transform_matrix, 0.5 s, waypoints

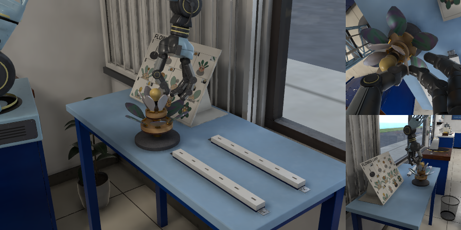R 586 -11 185, -29 -9 -95, 92 -30 -25, 0, tips 0 -3 173, 30 51 178, 0 19 176, -30 51 178. Base. Camera 133 -1178 640, 34 85 -40, 92 -38 -3
matrix: 0.260 0.921 -0.290 0.586 0.951 -0.296 -0.087 -0.011 -0.166 -0.254 -0.953 0.185; gripper: 0.000; thumb: 0.000 -0.003 0.173; index: 0.030 0.051 0.178; middle: 0.000 0.019 0.176; ring: -0.030 0.051 0.178
base: 0.000 0.000 0.000

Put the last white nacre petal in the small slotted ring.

matrix: 0.260 0.921 -0.289 0.587 0.951 -0.296 -0.086 -0.012 -0.165 -0.253 -0.953 0.184; gripper: 0.007; thumb: 0.000 -0.006 0.170; index: 0.030 0.051 0.179; middle: 0.000 0.025 0.174; ring: -0.030 0.051 0.179
